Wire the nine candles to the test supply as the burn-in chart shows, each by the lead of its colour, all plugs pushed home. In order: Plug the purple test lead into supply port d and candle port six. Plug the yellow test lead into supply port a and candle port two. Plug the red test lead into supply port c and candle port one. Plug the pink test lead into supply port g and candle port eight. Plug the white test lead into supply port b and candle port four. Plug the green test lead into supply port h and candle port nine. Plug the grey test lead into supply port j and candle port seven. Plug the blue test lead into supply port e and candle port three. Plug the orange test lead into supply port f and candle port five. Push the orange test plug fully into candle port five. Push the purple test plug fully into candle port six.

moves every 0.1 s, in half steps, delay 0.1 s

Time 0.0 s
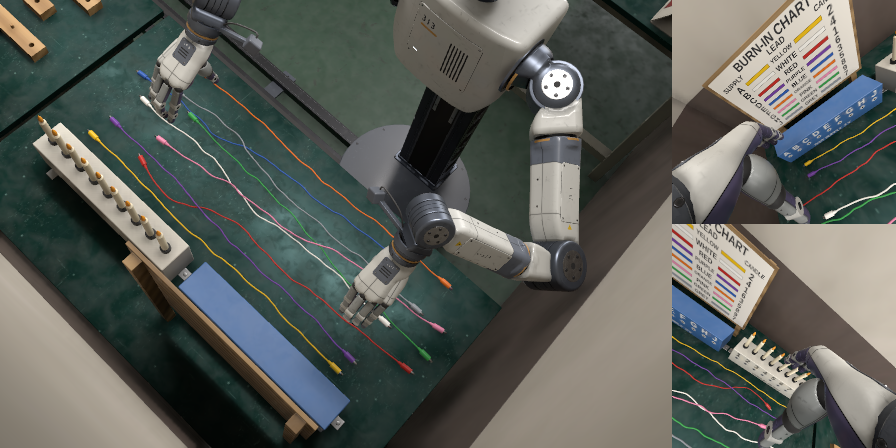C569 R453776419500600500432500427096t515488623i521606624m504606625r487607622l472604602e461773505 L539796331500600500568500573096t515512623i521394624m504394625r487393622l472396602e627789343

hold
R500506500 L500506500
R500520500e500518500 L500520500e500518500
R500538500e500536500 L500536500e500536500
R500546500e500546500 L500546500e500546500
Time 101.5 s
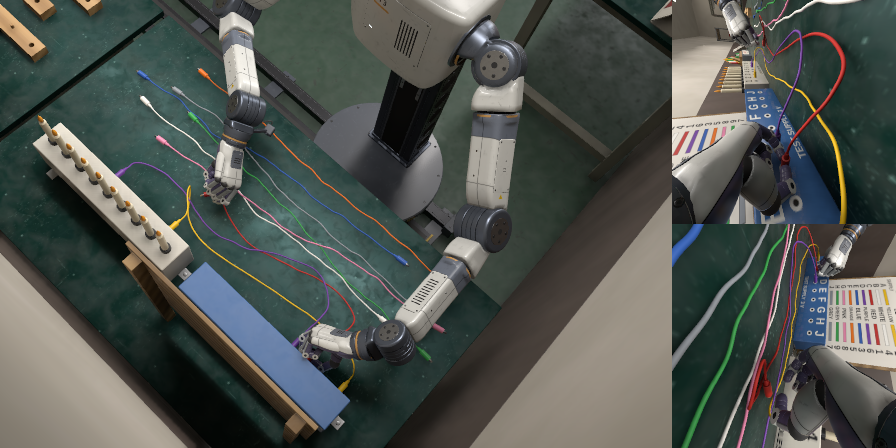C569 R454862406431567472535497406008t518530606i518564608m507543574r490540566l479539560e466838522 L514857306447567448570500428001t519464606i520442608m507455562r490457555l478458551e605822374

R497524497t500501499i500498499m499500500r499500500l500501500
R497520497t500503499i500497499m500500499r500500499l500500499
R499516499t500499501i500501501m500500501r500500501l500500501
R499514499i500501501
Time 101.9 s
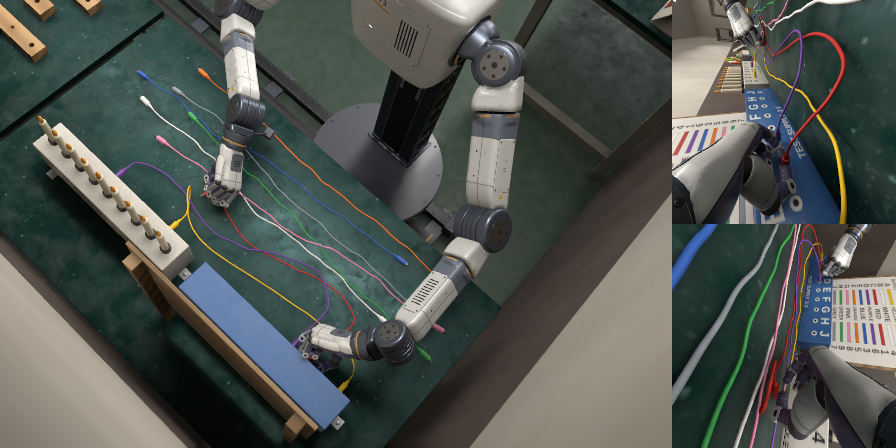C569 R454866406431567472535497406004t518533605i518560607m506543573r490540565l479539559e467839522 L514857306447567448570500428001t519464606i520442608m507455562r490457555l478458551e605822374

R502510493500498500500l500500501
R503504486500494500500
R505502482500492500500
R503504483500492500500
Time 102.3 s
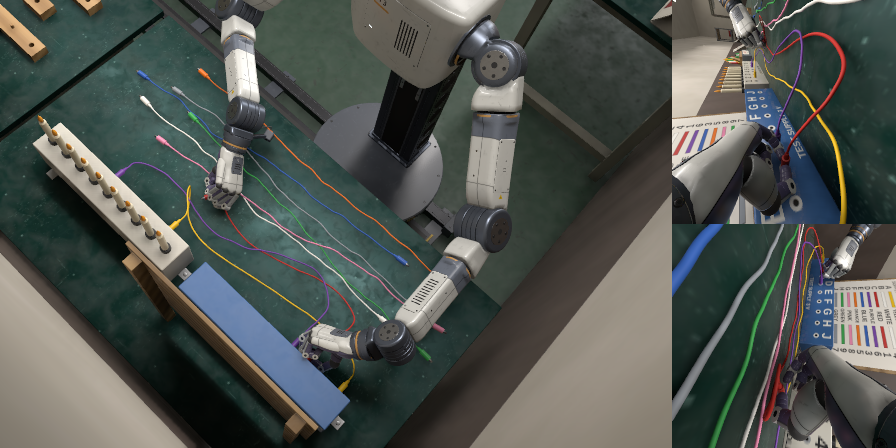C569 R454867404432567470538497407006t518532607i518562608m506543574r490540566l479539560e468840522 L514857306447567448570500428001t519464606i520442608m507455562r490457555l478458551e605822374

R500510489
R496512496t500505500i500495500
R497512500
R499508501i500495500
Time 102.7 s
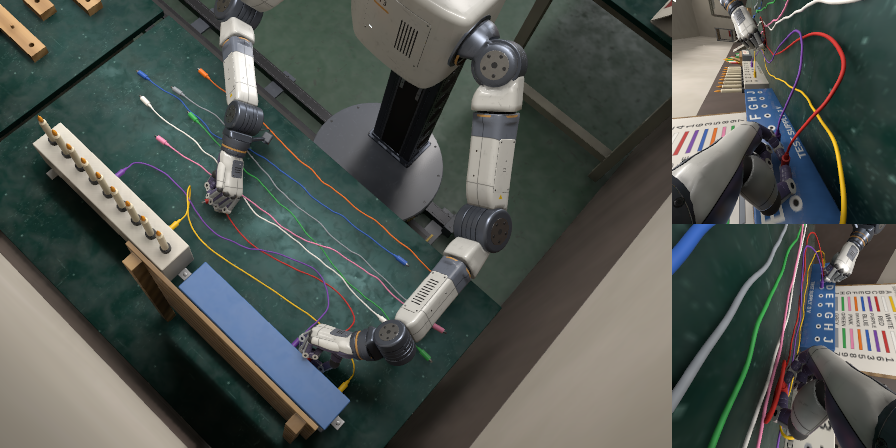C569 R454869403432567468540497408002t517534606i518560608m506543574r490540566l479539560e467839520 L514857306447567448570500428001t519464606i520442608m507455562r490457555l478458551e605822374

R501508501t501499499i500499499
Rt501501498i501496498m500500499r500500499l500500499
Rt501504497i501494496m500500497r500500497l501500497
Rt501506498i501494497
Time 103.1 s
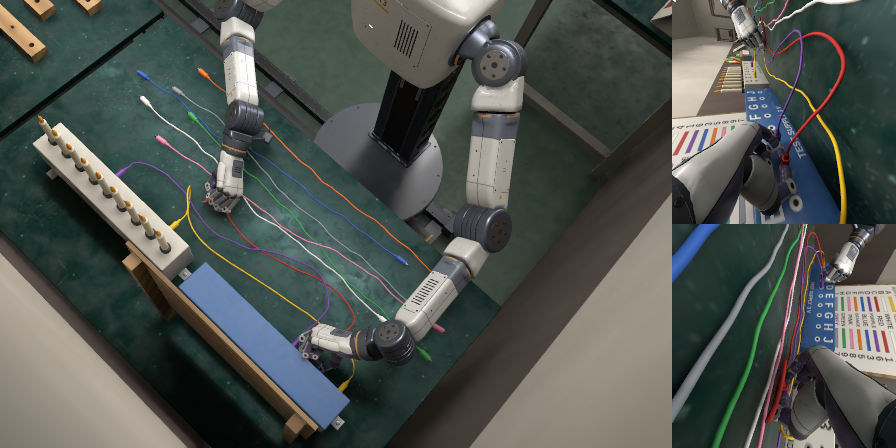C569 R454869403432566468540497408001t517534606i518558608m506543573r490540565l478539559e467839521 L514857306447567448570500428001t519464606i520442608m507455562r490457555l478458551e605822374

Rt501506498i501494497m500500497r500500497l501501497
Rm500500497r500500497l501500498
Ri501493497m500500497l500500498
R500502500t502510495i502490495m500500497r500500497l500500498
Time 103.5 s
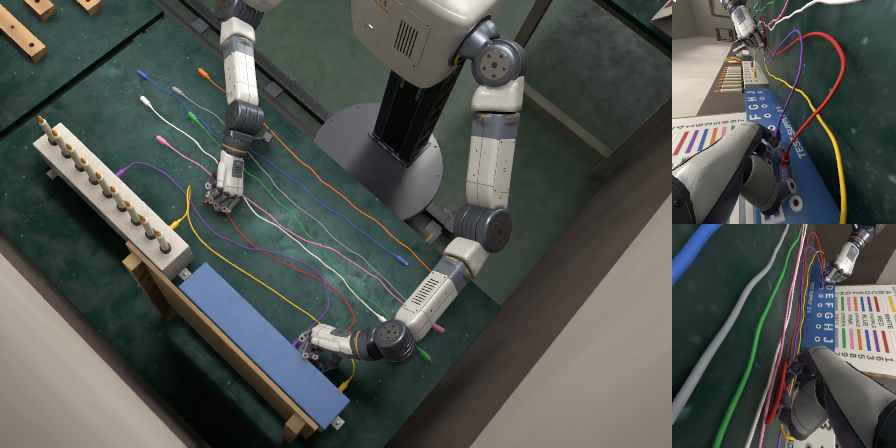C569 R455869403432567468540497408001t517535606i518558607m507543568r490540561l479540555e467839521 L514857306447567448570500428001t519464606i520442608m507455562r490457555l478458551e605822374

R501494501t502514492i503486492m500500497l500500498
R501478499504496496500m500500497r500501497l500501498
R502458496509492489500t502511494i502489494m500500497l500501498
R499448484515486481500t502509496i502491496m500501498r500501498l500501498
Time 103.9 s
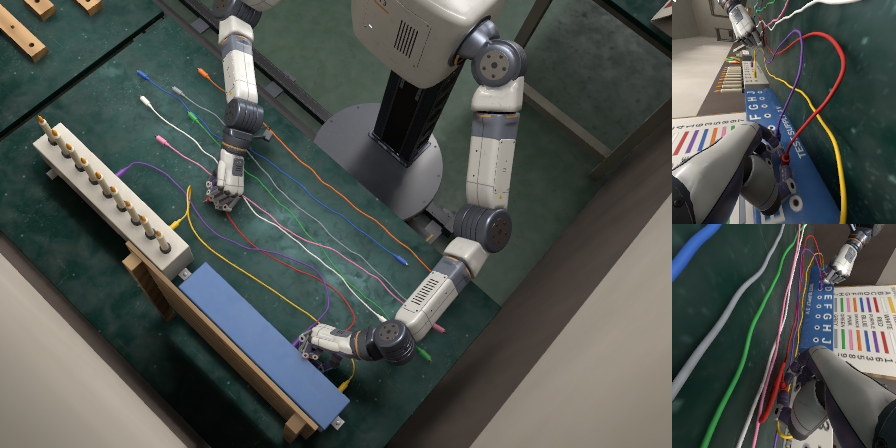C569 R455866403434568468542498409001t517535606i518558608m507543565r490540558l479540553e466838521 L514857306447567448570500428001t519464606i520442608m507455562r490457555l478458551e605822374

R498446466519482476500t501507496i501492496m500501498
R493452446520478478500m500501499r499501499l500501499
R488462432519478485500t501509495i502491495m500501499
R482476426514478495500t501511494i502490494r499501499
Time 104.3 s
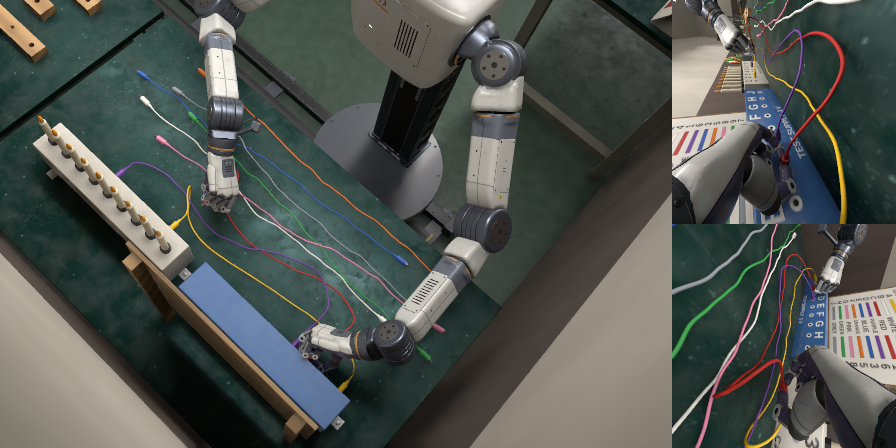C569 R455856396448580470553503415001t518535606i518557608m507544563r490541557l478541551e457828511 L514857306447567448570500429001t519464606i520442608m507455562r490457555l478458551e605822374

R477486426505476506500t501513493i502489493r500502499
R474498434497476514500t501514492i502487492
R472508450491476522500t502516491i503486491
R478514468487478526500
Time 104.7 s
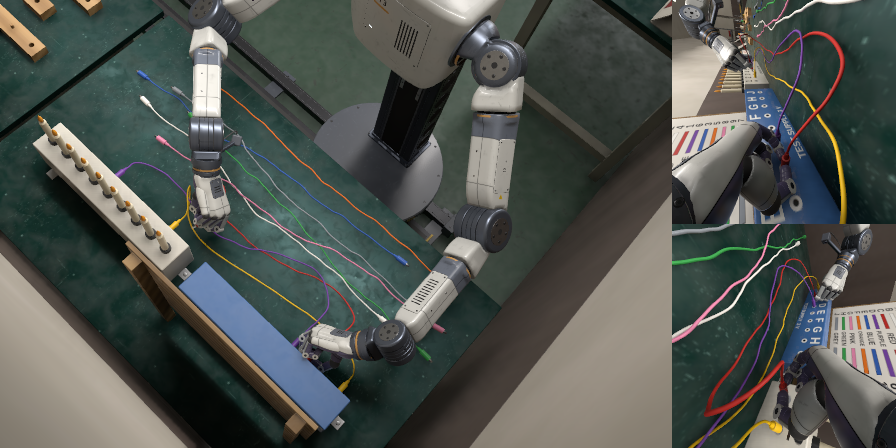C569 R451854382449578464565508425001t517535606i521557608m507545563r490543556l478542551e455820497 L514857306447567448570500428001t519464606i520442608m507455562r490457555l478458551e605822374

R485510481485480525500i500486491
R493506493488486517500t502512495i501489494
R496504496494492508500t502507497i501493496
Ri500493496
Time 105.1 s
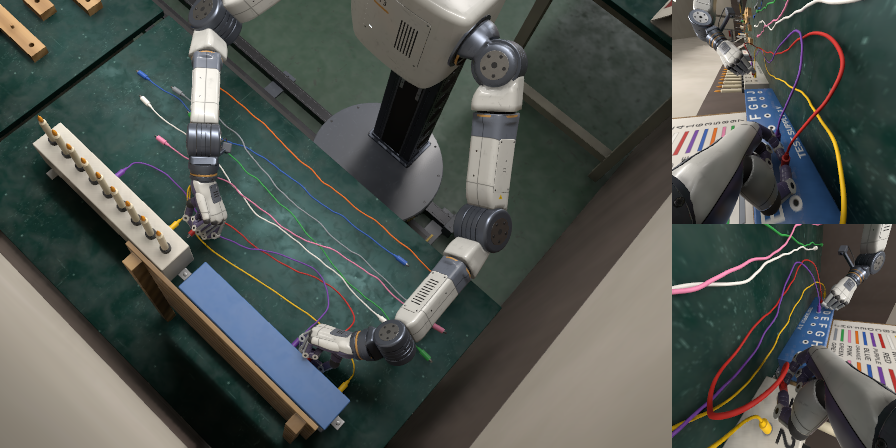C569 R448855378444567452573512432001t517535606i520557608m507545563r490543556l478542551e456820497 L514857306447567448570500429001t519465606i520442608m507455562r490457555l478458551e605822374

hold
hold
hold
hold
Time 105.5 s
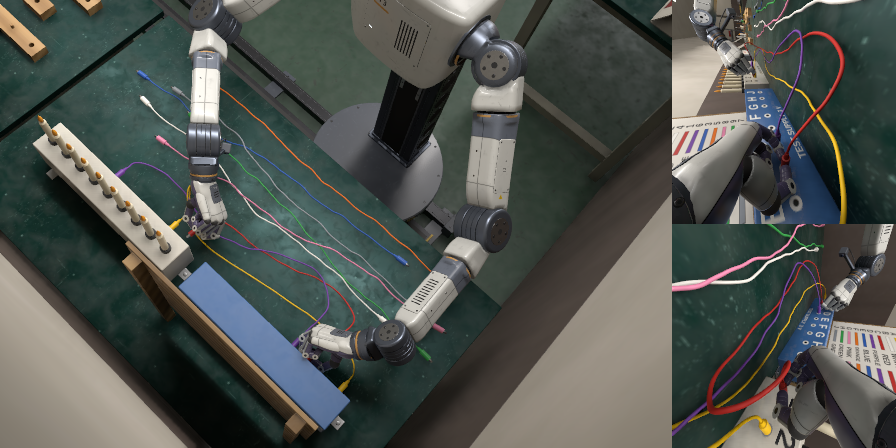C569 R448855378444567451573512433001t518535606i518557608m507545563r490543556l478542551e456821497 L514857306447567448570500428001t519464606i520442608m507455562r490457555l478458551e605822374

hold
R495510494499492501500t500508496
R488518490499488501500i502492496
R485516490499490501500
R490508490
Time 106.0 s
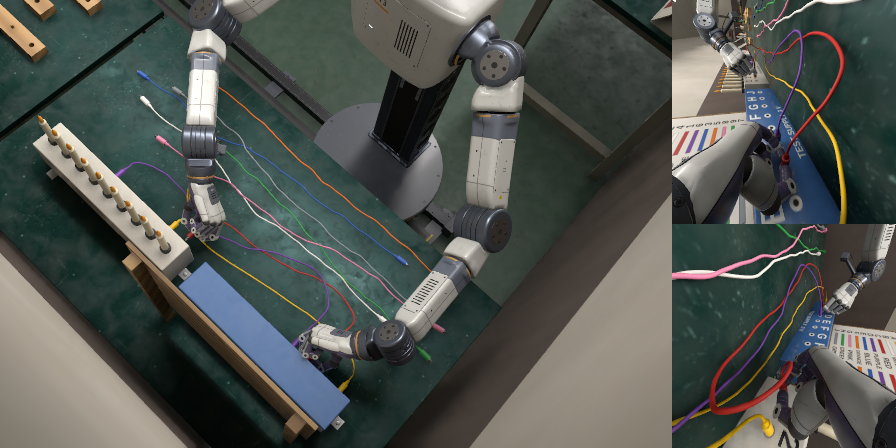C569 R447857376446566448576513436001t518535606i519557608m507545563r490543556l478542551e455820496 L514857306447567448570500429001t519465606i520442608m507455562r490457555l478458551e605822374

R496504493
R497504494
R496504496
R496502496
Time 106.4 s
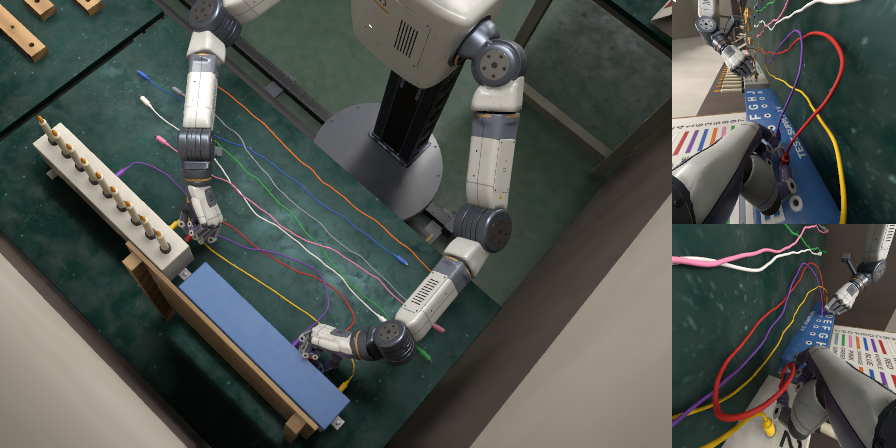C569 R446857375446566447577512437001t517535606i520557608m507545563r490543556l478542551e456820495 L514857306447567448570500428001t519464606i520442608m507455562r490457555l478458551e605822374

R495502494
R495502494
R495502494
Rt502511495i501490494
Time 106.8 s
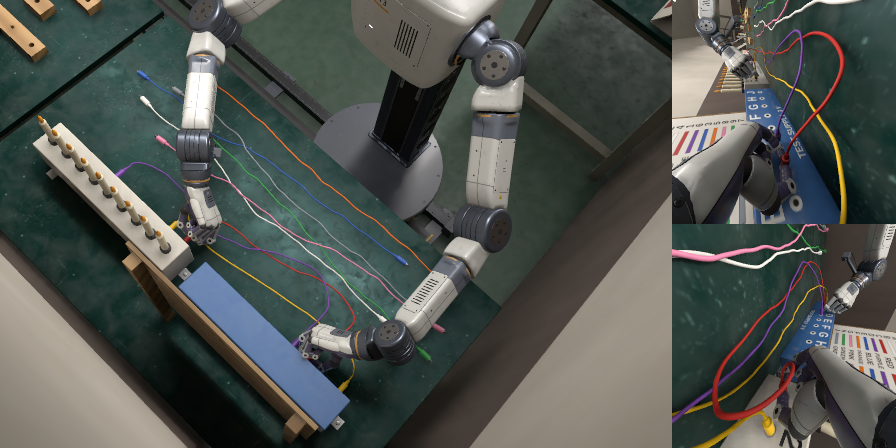C569 R445857375446566447577512437001t517535606i520557608m507545563r490543556l478542551e456820494 L514857306447567448570500429001t519465606i520442608m507455562r490457555l478458551e605822374

Rt502512494i501489493
Rt502514493i501487492
Rt502516491i502486491
Rt502518490i502484490
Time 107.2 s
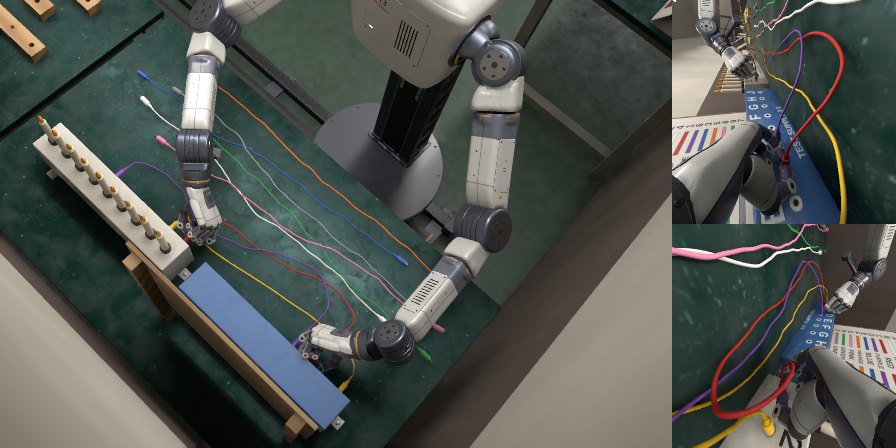C569 R445857375446565447577512437001t518535606i521557608m507545563r490543556l478542551e456819494 L514857306447567448570500428001t519465606i520442608m507455562r490457555l478458551e605822374

Ri501484489
hold
Rt503518489
hold
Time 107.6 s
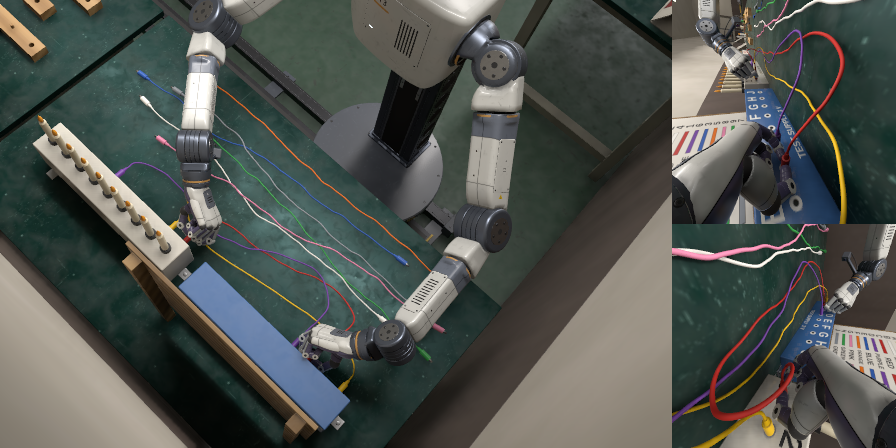C569 R445858374446566447577512437002t518535607i518557608m507545563r490543556l478542551e456819494 L514857306447567448570500428001t519464606i520442608m507455562r490457555l478458551e605822374

hold
R492500497
R489500494
R487500493
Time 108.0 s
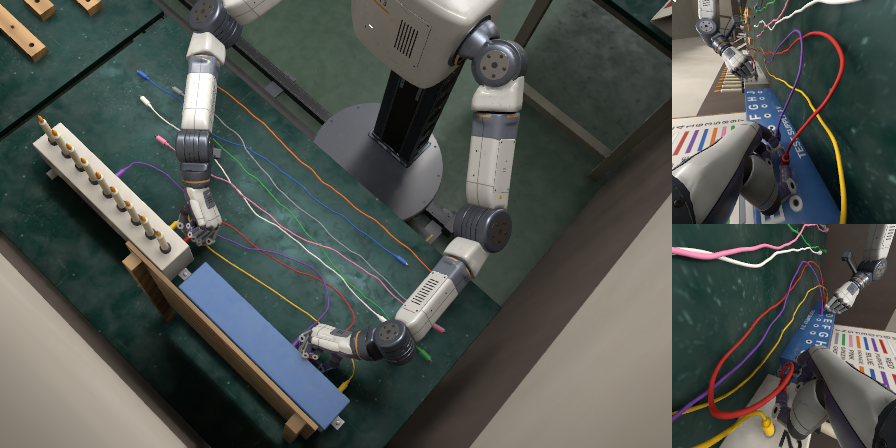C569 R445857374446566447577512437002t519535607i518557608m507545563r490543556l478542551e456819494 L514857306447567448570500428001t519464606i520442608m507455562r490457555l478458551e605822374

R486502491
R483502491499502501500
R481502488
R479502487
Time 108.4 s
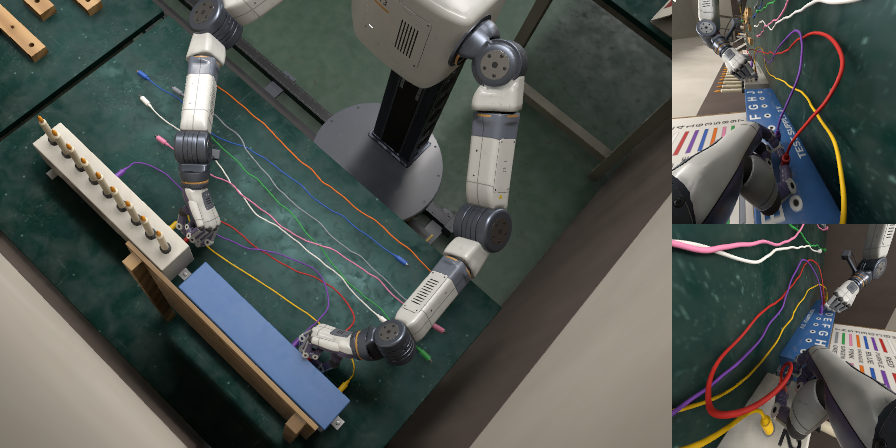C569 R444857374446565447577512437002t521535606i518557608m507545563r490543556l478542551e456819493 L514857306447567448570500429001t519464606i520442608m507455562r490457555l478458551e605822374

R478500485
Rt498518490
R486502491
hold
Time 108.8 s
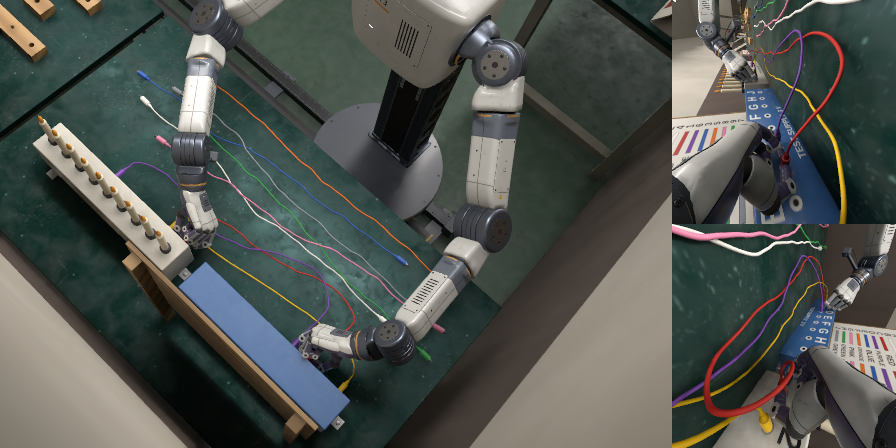C569 R443857372446565447577512437001t522535606i519557607m507545563r490543556l478542551e456819492 L514857306447567448570500429001t519464606i520442608m507455562r490457555l478458551e605822374

hold
R492502497t499513493i503488493 L499504499t501487493i501512493
R497500500t500504498i501496498 L501504501t500496498i500504498
R500496500t500499500i500501500 L501498501t500501500i500499500
R501490501t500497501i500502500 L503492503t501503501i501498500
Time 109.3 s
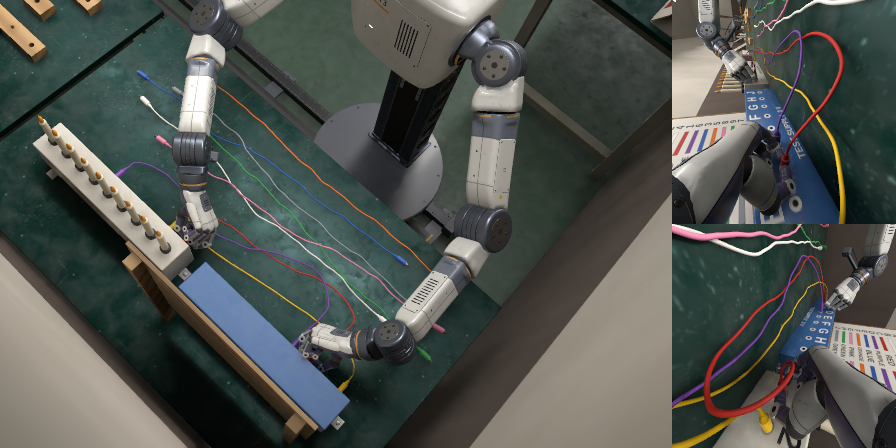C569 R443857372446565447577512437002t521535606i518557608m507545563r490543556l478542551e456819492 L514857306447567448570500429001t518465606i518442608m507455562r490456555l478458551e606822374

R507478507t500498501 L508478509
R515468516t500499500 L515468516500498500500t500500499
R525468529499508499500t498498500i499505500m500499505r500499502l500499501 L528468526500490500500t499503500i499495500m500501504r500502504l500501503
R530476540499516499500t497497500m500498507r500498506l501498505 L540478537500482500500m500502507r500501503
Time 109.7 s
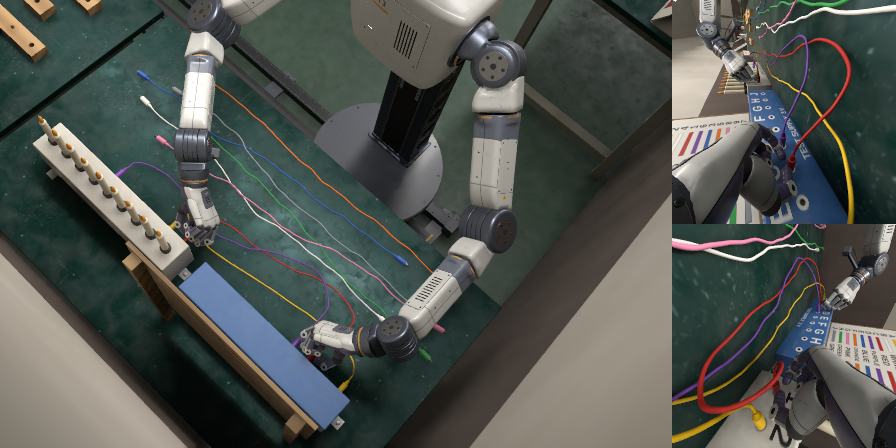C569 R445853374446565447576512437005t522533606i518559608m507545563r490543556l478542551e455818494 L515854308447567448570500429004t519467607i519440608m507455562r490456555l478458551e610822374

R525488553499524499500m500499508r500498504l500499504 L550488538500472500500t499503500m500501509r500502506l501502506
R511496558497528500500t498499500m500500506r500497504l501498504 L556494533500464500500
R493500559496532498500m500500504r500498504l501498503 L559498524501460501500m500500505l500500503
R479502559496534498500t499500500l501499503 L562502519501460501500r500500502l500500502
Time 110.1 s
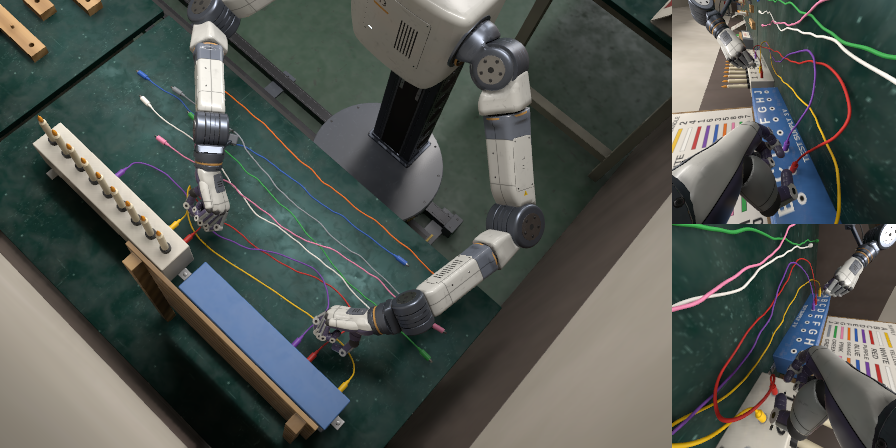C569 R449850385438565456565510424009t518530606i518564608m507543572r490540562l479539556e455824505 L526850315460567438584499446009t518470606i518436608m507457572r490459562l479461557e631823379

R473504559497534500500m500500502 L563504515501462501500r500500502l500500502
R472506557497532500500r500501502 L563504515500462500500r500500502
R472504557497532500500l500500501 L563504512500460500500r500500502
R472504557497532500500 L563504512500460500500
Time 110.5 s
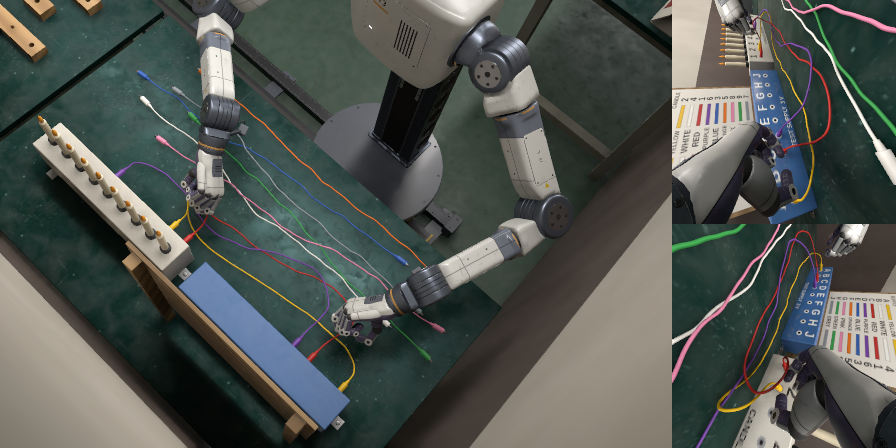C569 R444851396431564468548508413009t518530606i518564608m507543574r490539565l479539558e457827512 L538851318475567430594500467009t518470606i518436608m507457574r490459564l478461559e642822383

R473506556497532500500 L562504510500460500500r500501501
R470506556497532500500 L563504512499458501500r500501501
R470504556497532500500 L563504512500458500500e515544554
R470504556496534498500 L565506510500460500500
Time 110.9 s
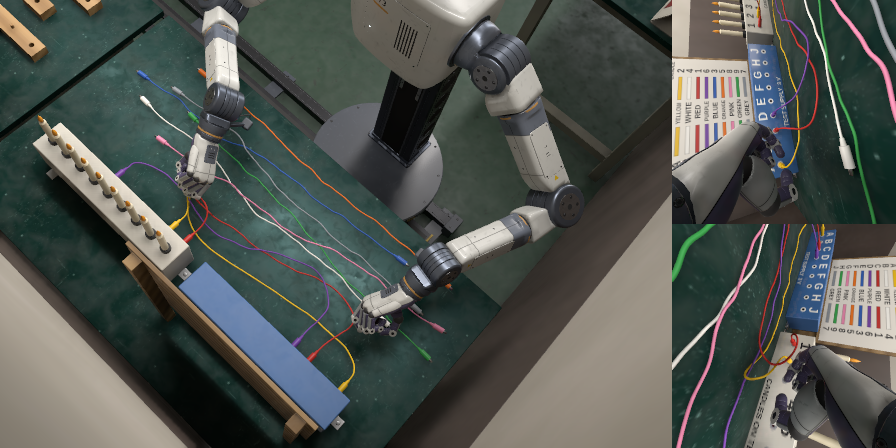C569 R437852409425564484525505403009t518530606i518564608m507543574r490540566l479539559e460832521 L553852320497567426600501497009t518470606i518435608m507457574r490460566l478461559e650827394

R473504556496534498500 L566504509500460500500
R472504557497532500500e508506526 L565506510500458500500
R472504557497532500500 L565504510500458500500
R469506557497532500500 L563506512499458499500
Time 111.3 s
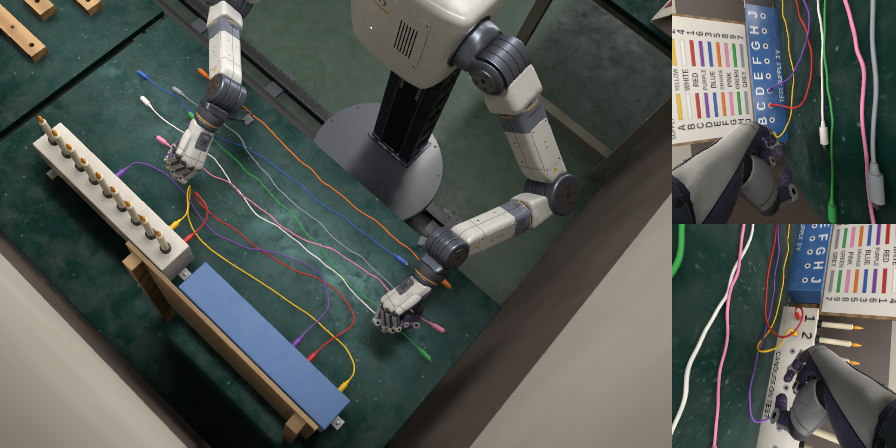C569 R432852420424565497506503400009t518530606i518564608m507543574r490540566l479539559e461833525 L565852322515567427598502521009t518470606i518435608m507457574r490460566l478461559e651833402

R472510554499532499500 L563508512500458497500
R472512554499532499500 L562514510501460499500
R473520553497534500500 L558522509500460500500
R476528547497532500500 L552532509500460500500
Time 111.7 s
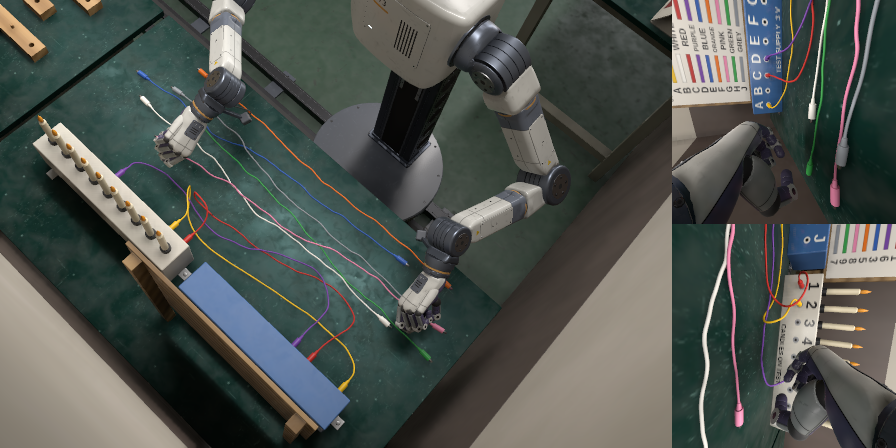C569 R426854432426566513483501401009t518530606i518564608m507543574r490540566l479539559e463835530 L579853325535567434588502548009t518470606i518435608m507457574r490460566l478461559e650840411

R481534538497532500500 L541536508501460499500
R485534528497532500500 L532536505501460499500
R491528517497528500500 L518526502500466500500
R494516508499522499500 L507516502499474499500
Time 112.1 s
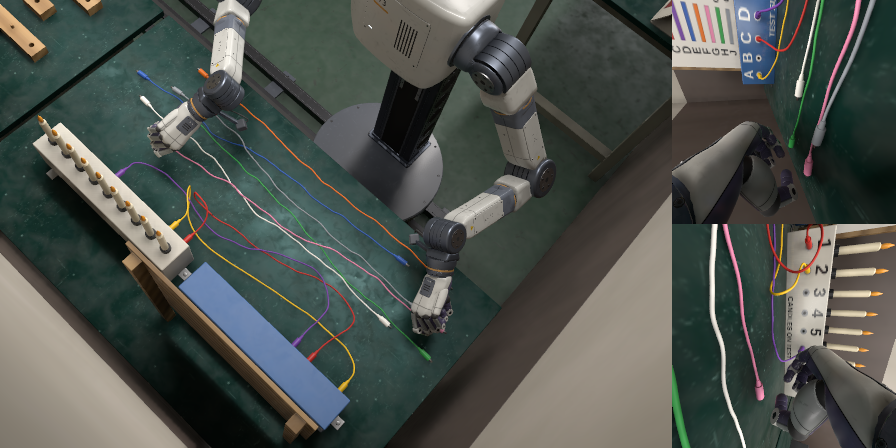C569 R422860441430566527462498408009t518530606i518564608m507543574r490540566l479539559e467838531 L589860327551567446571502570009t518470606i518435608m507457574r490460566l478461559e644847418

R497506503 L501508501499484499500
R500502500500504500500
R500500500
hold
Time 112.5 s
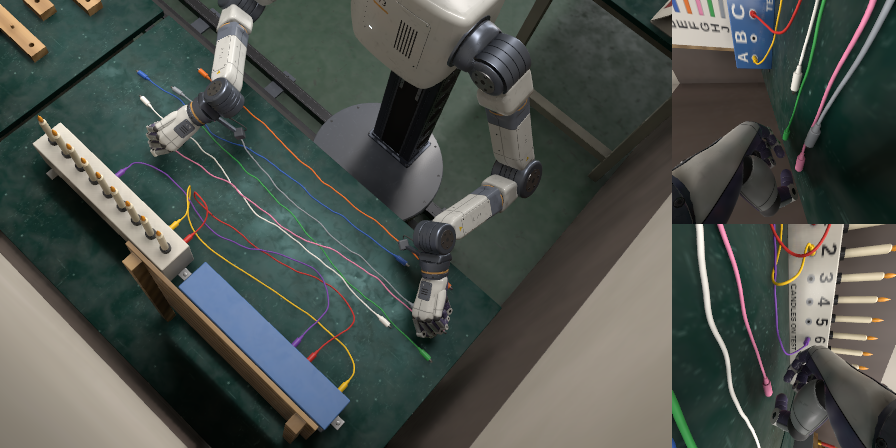C569 R421862442434567534453498412009t518530606i518564608m507543574r490540566l479539559e469840529 L590862327558567453562502579009t518470606i518435608m507457574r490460566l478461559e639850420

hold
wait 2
R501498501
hold
hold
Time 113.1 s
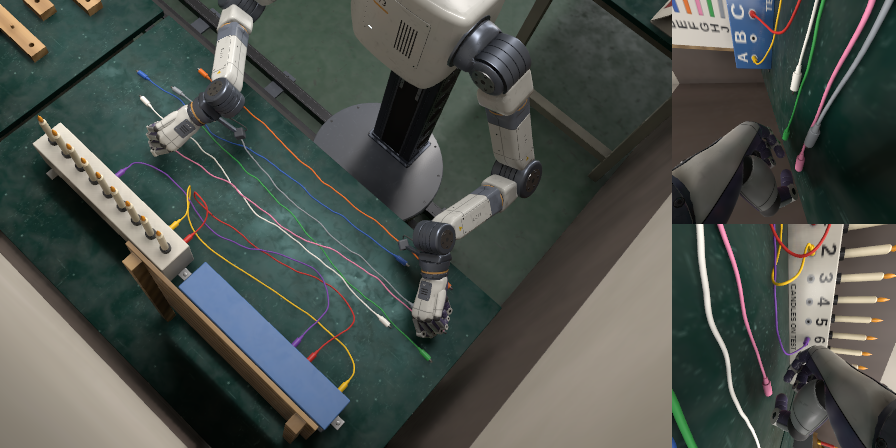C569 R421862442434567534453498412009t518530606i518564608m507543574r490540566l479539559e469840529 L590862327558567453562502579009t518470606i518435608m507457574r490460566l478461559e639850419

hold
R501510501500502500500t500502499i500498499 L501508501t500499500i500502499
R501518501t500504498i501496498m500500498r500500499l500501499 L500516503t500496499i500505498m500500498r500499498l501500499
R503524500500502500500t500501500i500499500m499500500r500500501l500501500 L500524503t500499500i500502499m499500500r500499500l501500500
R501524501500502500500t500503499i500497499m500500499r500500499l500501499 L499524501500502500500t500497499i500503499m500500499r500500499l500500499
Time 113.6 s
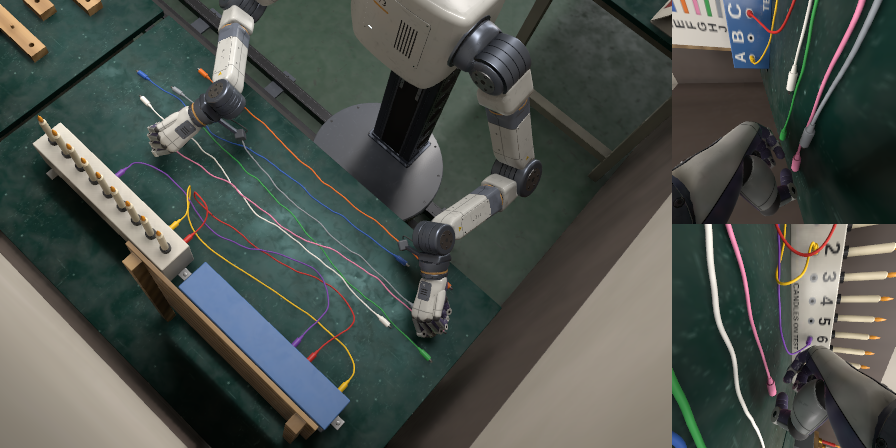C569 R421864442434567534452498412005t518532605i518561606m507543573r490540565l479539559e470841529 L590864328558567453562502579005t518468606i518439607m507457573r490460565l479461559e639850420

R500526503t500498501i500501501m500500501r500500501l500500501 L503524500t500501500i500500501m500500501r500500501l500500501
R499522501t500501500i500498500m500501500r500500499 L503522500t500498499i500503499m500500499r500500499l500500499
R500516500t500503501i500497501m500500501r500500501 L500516500t499497501i500504501m500499501r500500501l500500501
R501508499m500500501 Li500499501
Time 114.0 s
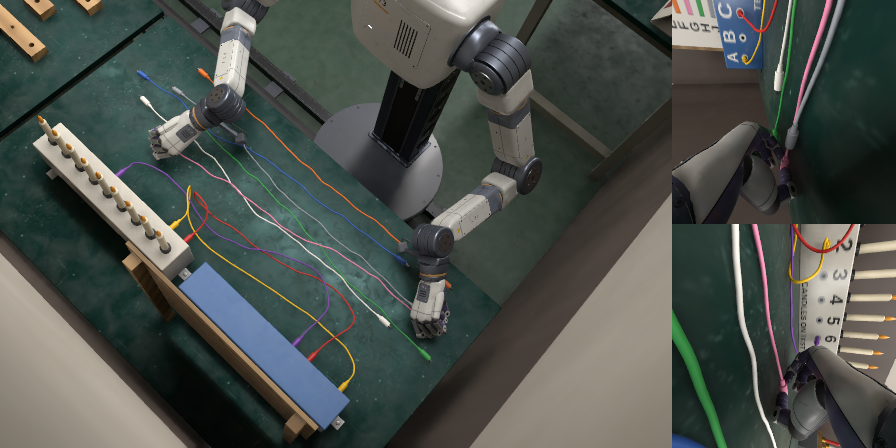C569 R421869443434567535451498413005t517533606i518561607m506544573r490540565l478539559e471842529 L590869328557567453562502578003t518467605i518440607m506457573r490460565l479461559e639850422

R501506499t500503501i500496501 Lt500500501i500499501
Rt500499500i500499500 Lt501500499i500502499
Rt501501499i501497498m500500499r500500499l501500499 Lt501497498i501505498m500500497r500500497l500500498
Rt501505497i501495496m500500497r500500497l501500497 Lt501495497i501507497l501500497
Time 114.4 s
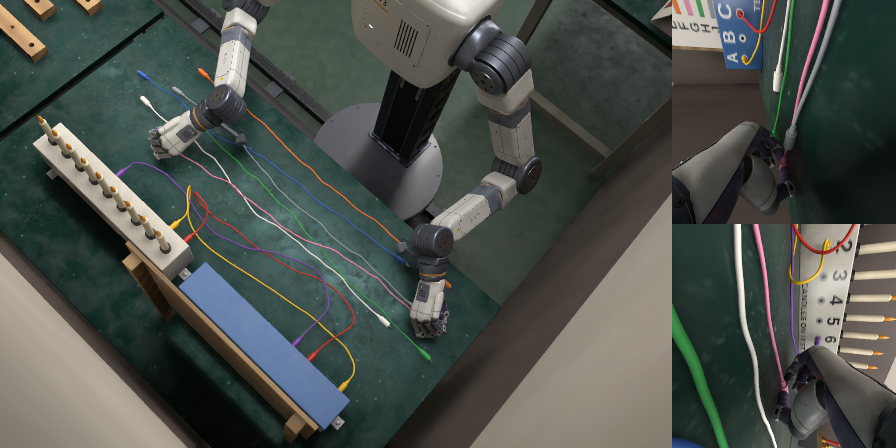C569 R421869442434567535451497413002t517534606i518559608m506543574r490540566l478539560e471842529 L590869328557567452562502578002t517466606i518441607m507456574r490460566l479461559e639850422

Ri501494497 Lt501495498i501506497m500500497r500500497
Rt501506498i501494498m500500497r500500497l501500497 Lt501494498i501506498m500500497r500500497l501499498
Rm500500497r500500497l501500498 Lm500500497r500500497l500500498
R501500499t502510495i502490495m500500497r500500497l500500498 L499500501t502490495i502510495m500500497r500500497l500500498
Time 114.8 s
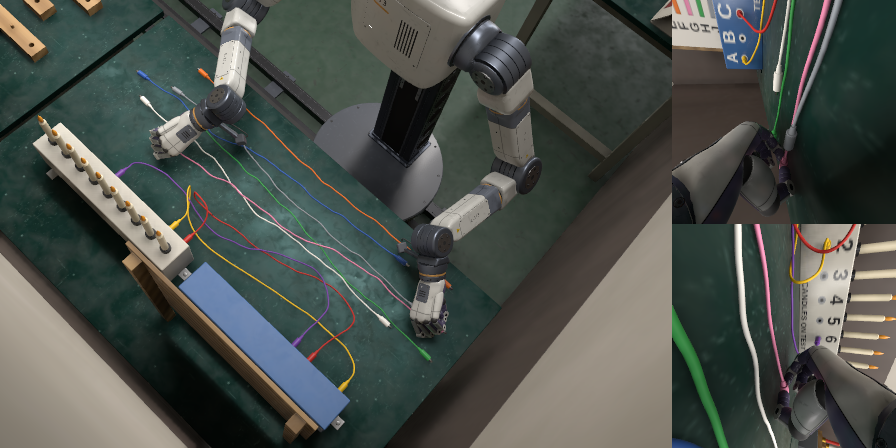C569 R421869442434567535451497413001t517535606i518558607m507543571r490540563l479539556e471842529 L590869328557567452562502578001t517465605i518442607m507456569r490460562l479460556e639850422

R503492500t503514493i503487493m500500497r500500497l500500498 L499492501t502486493i503513493m500500497r500500497l500500498
R503480497500496497500t503514492m500500497r500500497l500500498e487490504 L494476503500506500500i503514492m500500497l500499498
R503468497497488494500t502513493m500500497l500501498 L489458505500514500500t501489495i502510495m500500497r500499497l500499498
R499462499496480490500t501509495i502492496m500500497r500501498l500501498 L474452511500524500500t501494497i501506497m500500497l500499498
